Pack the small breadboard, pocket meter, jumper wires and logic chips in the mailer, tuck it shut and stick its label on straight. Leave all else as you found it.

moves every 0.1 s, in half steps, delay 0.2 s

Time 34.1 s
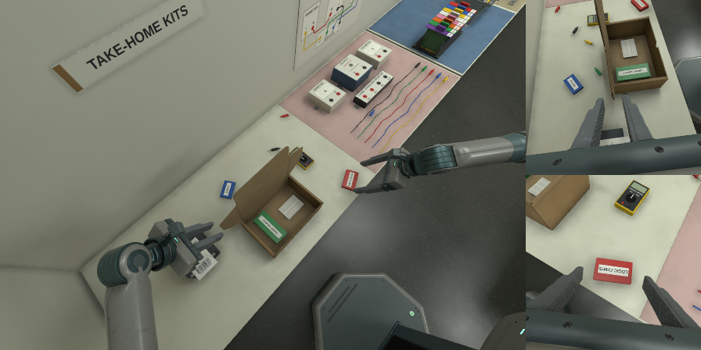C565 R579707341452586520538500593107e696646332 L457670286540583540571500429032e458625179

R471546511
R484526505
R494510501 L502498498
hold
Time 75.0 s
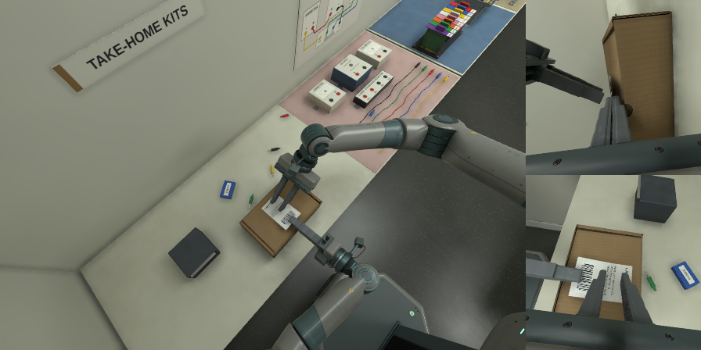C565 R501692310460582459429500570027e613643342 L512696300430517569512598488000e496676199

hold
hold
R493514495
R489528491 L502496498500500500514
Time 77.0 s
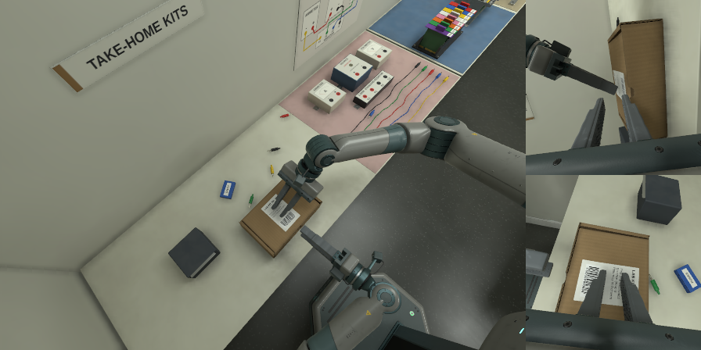C565 R503695305456582463429493570027e616645342 L520689287430519569513598487046e504685188

R507520491 L426474419e437458410
L442480435e451462428
L466486459
hold
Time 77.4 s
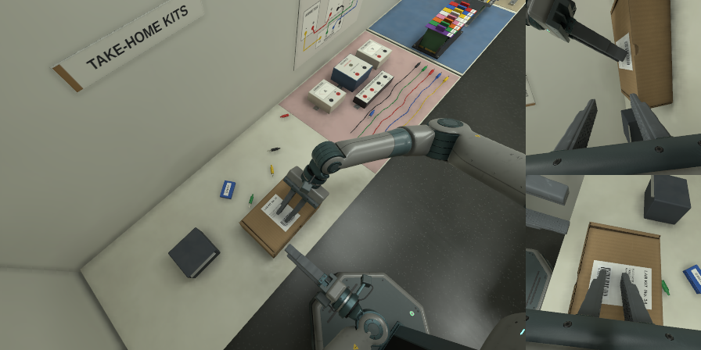C565 R506697302456582463429493570026e620647342 L507685272430518569513598488060e495682169

hold
hold
hold
hold
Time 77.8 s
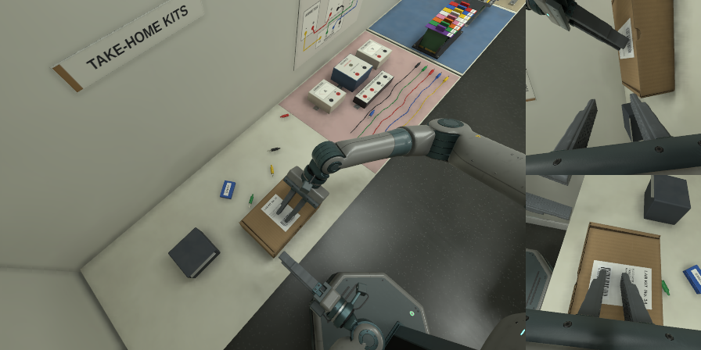C565 R506697302455581463429493570026e620647342 L504683269430517569512598488060e491678163

L502500500
hold
hold
L502500500
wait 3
R508472501502500500505 L502498500500500500540
R518440504502500500531
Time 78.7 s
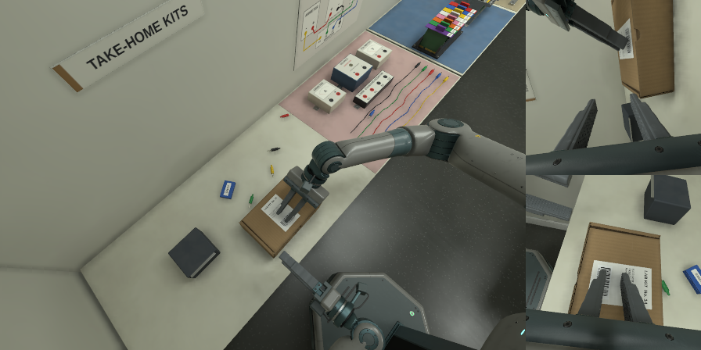C565 R506697302455581463429493570026e620647342 L504684269430517569512599488060e492679164

R542412518
R571408529500498500529 L502498498
R592414539
R598420541500498500515
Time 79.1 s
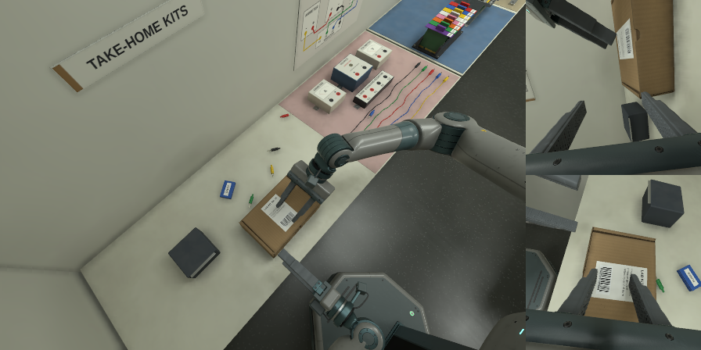C565 R510688304455582464429493570072e622644344 L504684269430517569512598488100e492679164

R588432536
R571448527
R542468516
R519484506
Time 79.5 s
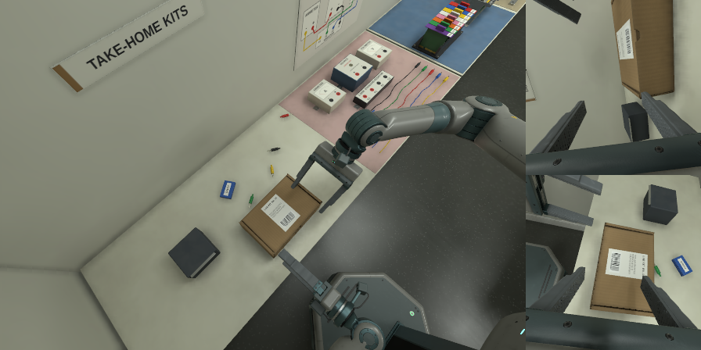C565 R526675311455582464429492570100e637636350 L504684269430517569512599488100e492679164

hold
hold
hold
hold
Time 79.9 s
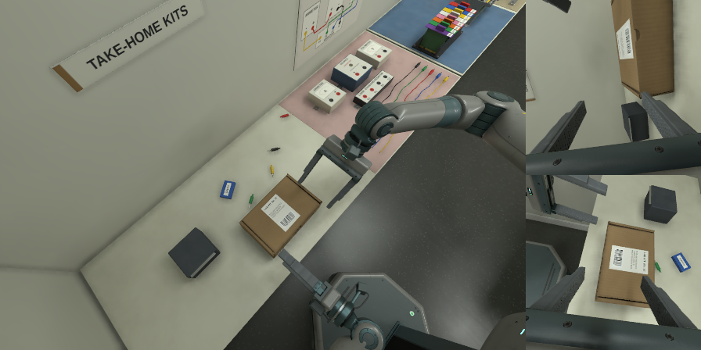C565 R530672313456582463429493570100e642634352 L504684269430517569512598488100e492679164

hold
R500500496
hold
hold
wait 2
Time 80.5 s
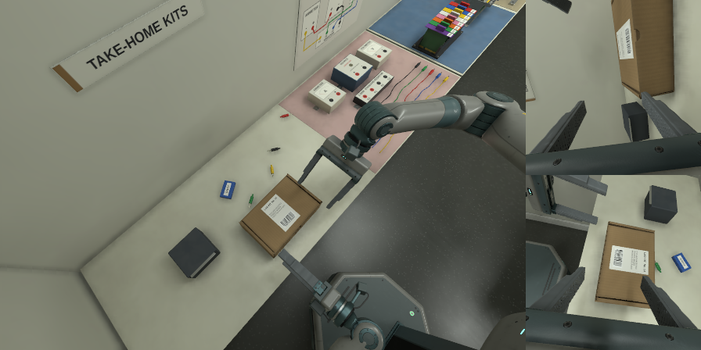C565 R529672313456582463428493570100e641634352 L504684269430517569512598488100e492679164

R502498498
hold
hold
hold
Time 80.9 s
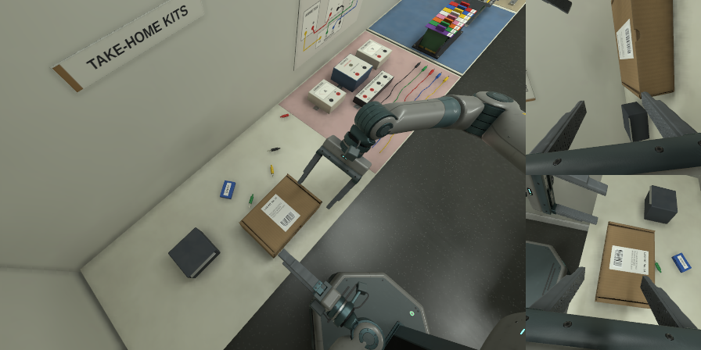C565 R530672313456582463428493569100e641634352 L504684269430517569512598488100e492679164

hold
hold
hold
hold
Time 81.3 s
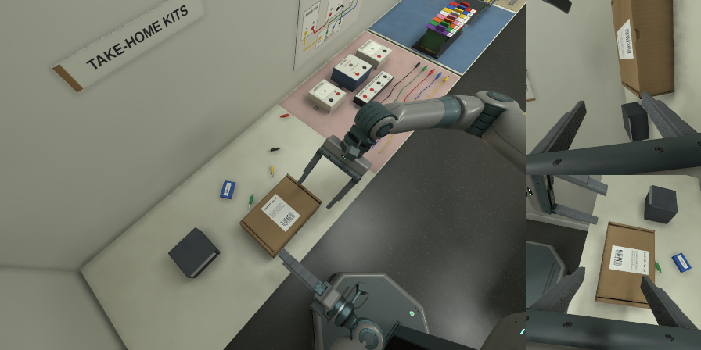C565 R530672313456582463428493570100e641634352 L504684269430517569512598488100e492679164

done
